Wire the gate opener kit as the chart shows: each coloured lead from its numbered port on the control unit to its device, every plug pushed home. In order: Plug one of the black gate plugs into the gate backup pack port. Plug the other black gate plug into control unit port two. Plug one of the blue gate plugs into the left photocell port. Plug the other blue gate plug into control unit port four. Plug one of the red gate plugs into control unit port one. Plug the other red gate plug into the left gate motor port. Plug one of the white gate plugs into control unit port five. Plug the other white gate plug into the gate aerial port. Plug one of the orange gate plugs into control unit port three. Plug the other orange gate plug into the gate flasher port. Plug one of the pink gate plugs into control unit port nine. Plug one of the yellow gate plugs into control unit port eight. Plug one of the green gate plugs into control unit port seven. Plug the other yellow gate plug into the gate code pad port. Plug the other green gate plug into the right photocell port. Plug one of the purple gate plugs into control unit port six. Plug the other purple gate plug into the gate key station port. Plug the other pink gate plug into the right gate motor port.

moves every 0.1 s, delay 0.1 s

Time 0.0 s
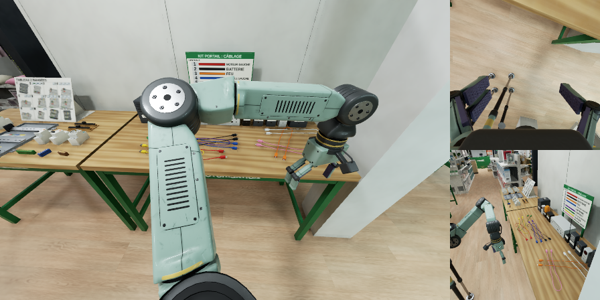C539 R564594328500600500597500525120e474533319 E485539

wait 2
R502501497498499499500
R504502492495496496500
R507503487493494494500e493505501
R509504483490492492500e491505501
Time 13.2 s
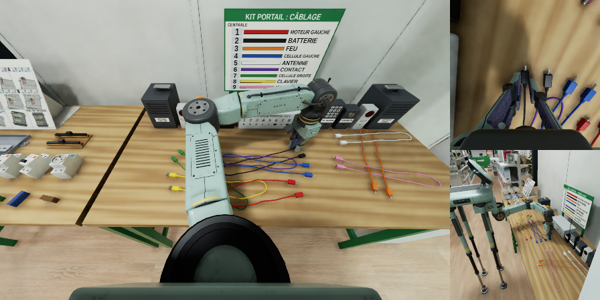C550 R575622356508600502528500404014e482570337 E500550

R485465502500491500500
R475466504500486500500
R466470506500482500500e473482490
R460477506499481500500e469485488
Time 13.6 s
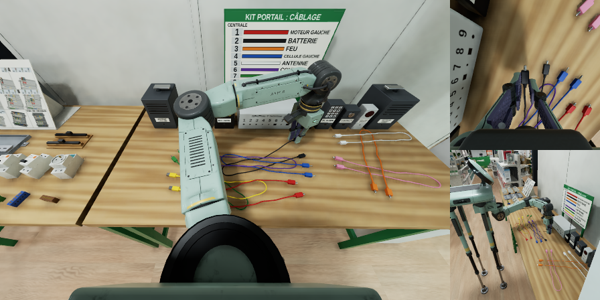C550 R565606358508600504547500412014e474563334 E500550

R457483506500481500500e467489486
R456490507500481501500e466494485
R455495507499481501500e467496484
R453498507499481500500e466498482
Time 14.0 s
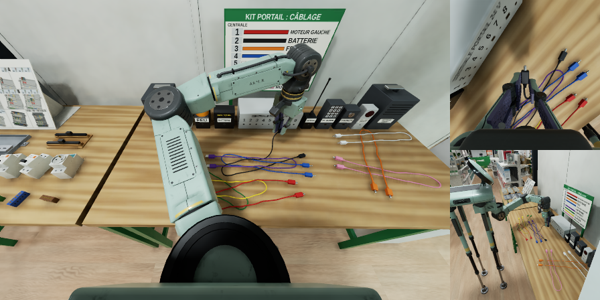C550 R546601360506600506570500429014e459560327 E500550

R454499506500481500500e467500481
R453500507500481501500e469500480
R454501507500481501500e471500479
R454505507500481500500e472501478
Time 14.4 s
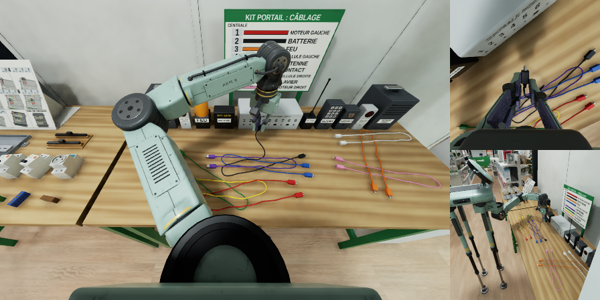C550 R526601363504600508587500451014e445560319 E500550

R454508507500481500500
R457514507499481500500
R459520507500481501500
R464524510500482501500
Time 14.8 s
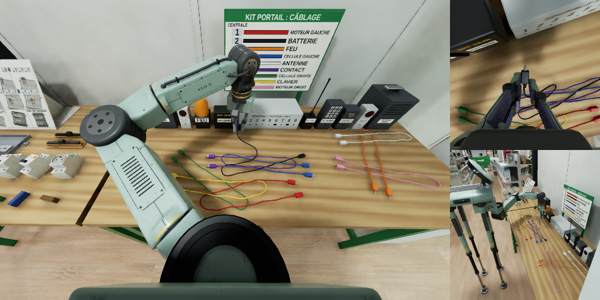C550 R509606366503600508597499475014e434564310 E500550

R470525512500484501500e488509489
R481521515500487500500e497504497
R491516517500491500500e502504503
R498509512500496500500e504503505
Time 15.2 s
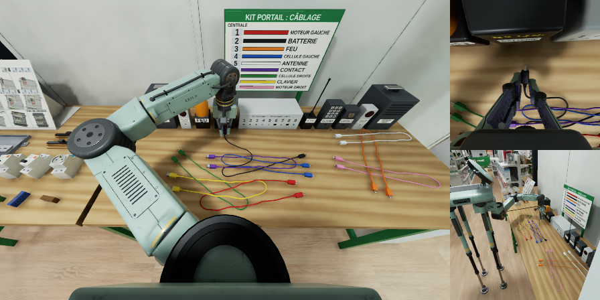C550 R498615372501600508600500497014e431567308 E500550

R500505508e503503504
R500502504
hold
hold
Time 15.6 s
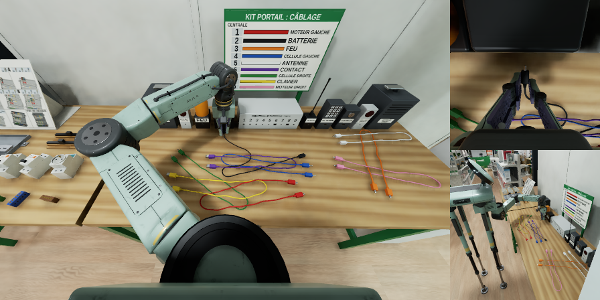C550 R498617375500600508600500499014e432568309 E500550

hold
hold
R500500505
R500499510
R500500511
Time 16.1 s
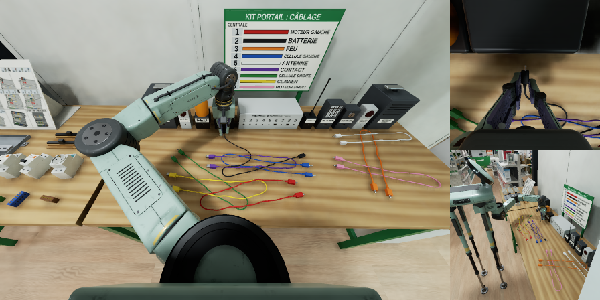C550 R498617376500600508600500499014e433568310 E500550

R500500510501500501500
R500500509
R500500507
R500500505
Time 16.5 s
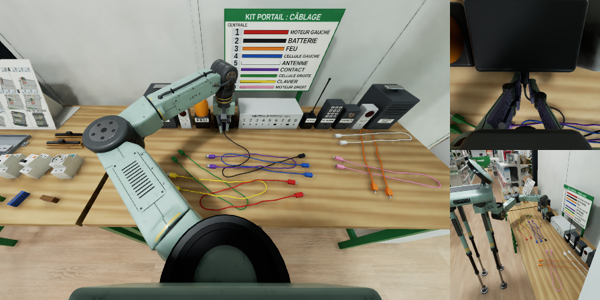C550 R498617380500600508600500499014e435568312 E500550

hold
R500500503
hold
hold
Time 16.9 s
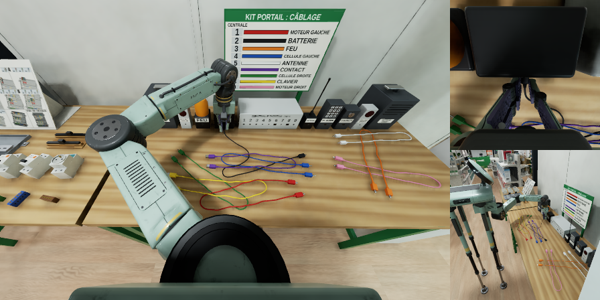C550 R498617381500600508600501499014e435568313 E500550

R500500505
R500500508
R500500509
R500500508
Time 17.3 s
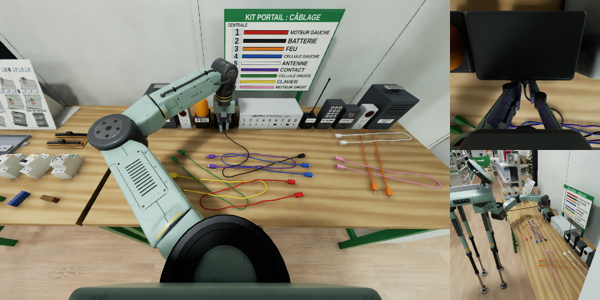C550 R498617383500600507600501499014e436568314 E500550

R500500506
R500500506
hold
hold
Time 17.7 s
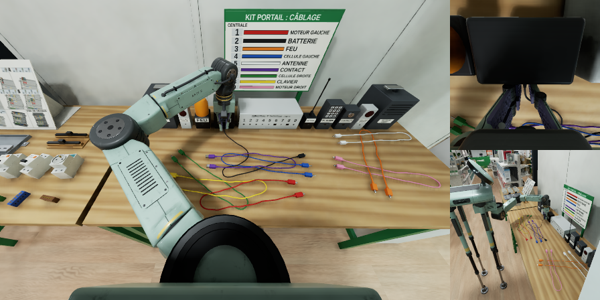C550 R498617383500600507600501499014e437568314 E500550

R500500503
R500500501
R500500499
R500500498
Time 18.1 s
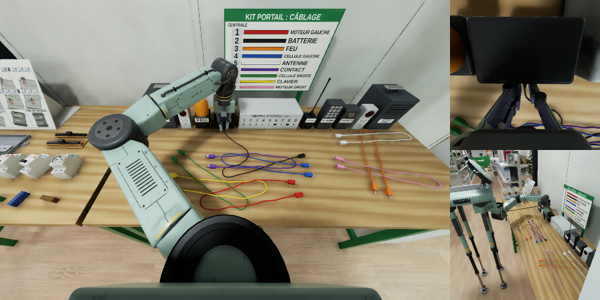C550 R498617383499600509600501499014e436568313 E500550

hold
hold
R500499498499500499510
R500499498499500499505
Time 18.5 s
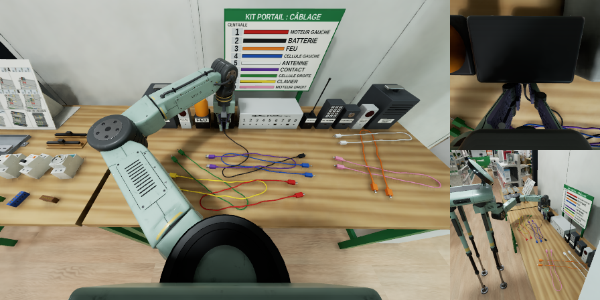C550 R498617382500600509600500499014e436568313 E500550

hold
R500500500
R500495500
R500485498e501489499
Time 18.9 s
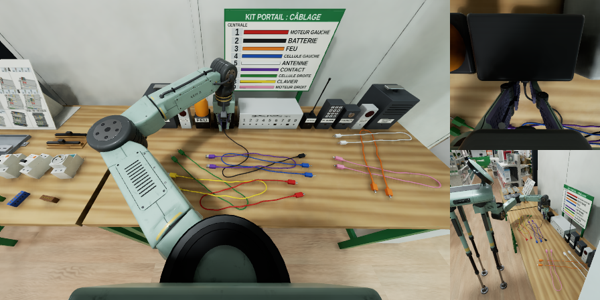C550 R498616382501600508600500499019e436568313 E500550

R504473495500502501500e502484499
R510463492500507500500e505479500
R522468487500513500519e508485504
R535480482500517500500e512491509
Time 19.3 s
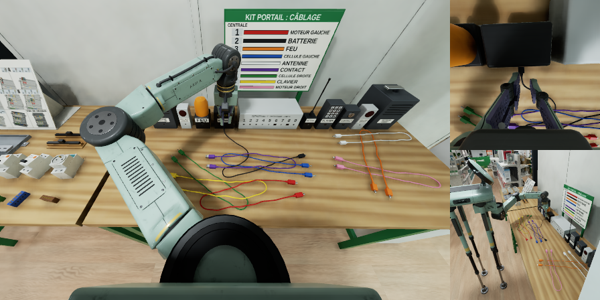C550 R505602378501600509599500486021e438561313 E500550

R546491479500519500500e516495513
R549497478500519500500e520497516
R549500478499519500500e521500517
R549500479499520500500e524500518
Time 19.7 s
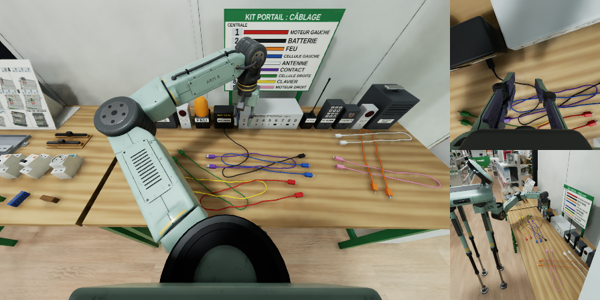C550 R523601369503600508592500461038e445560319 E500550

R549500479500520499500e525500517
R549500478500519499500e527500517
R549501478500519500500e531500518
R548504479500519500500e532501517
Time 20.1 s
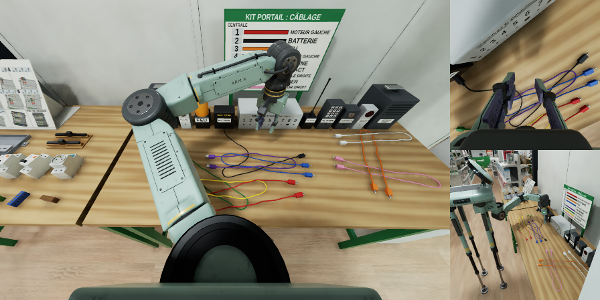C550 R547601359505600507575501434038e458559327 E500550

R547510479500519499500e532505516
R547516479500520499500e532508515
R543521481500520500500
R538523484500519500500
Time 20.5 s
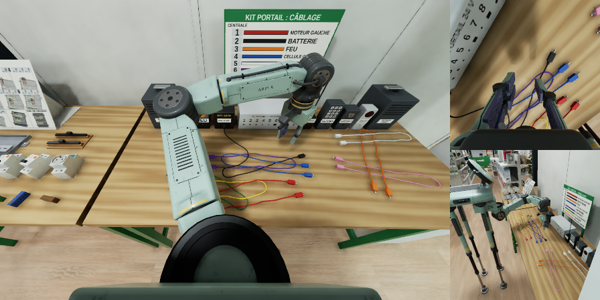C550 R564607351506600505555501417038e472562333 E500550

R531520486499519499500
R525516488499518499500
R518511492500515499500
R511507495501511499500e508503502
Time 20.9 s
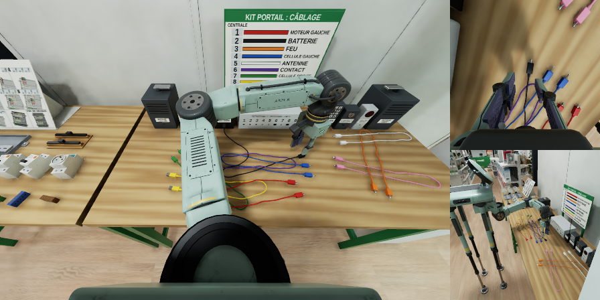C550 R576615345508600502530500405038e481567336 E500550

R506503497500507500500e505500501
Re501498500
hold
hold
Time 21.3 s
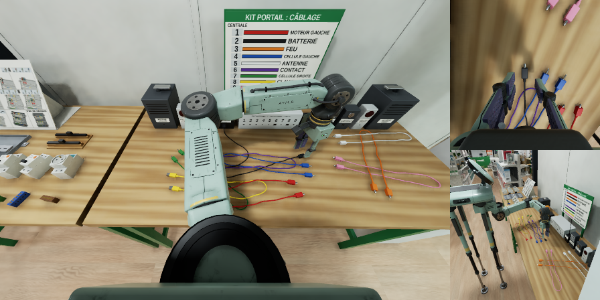C550 R577615345508600502526500403038e482567337 E500550

hold
hold
R500508500500500500485
R499515500
R499518500
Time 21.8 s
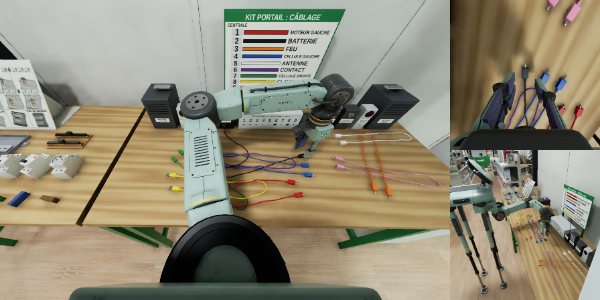C550 R576618345508600502526500403030e482569337 E500550

R500517500
R500512499
R500507500501500500477
R500503500
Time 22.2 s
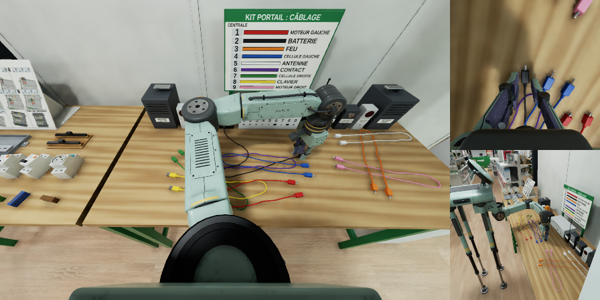C550 R576624345508600502526500403022e482572337 E500550

hold
R500501500
hold
hold
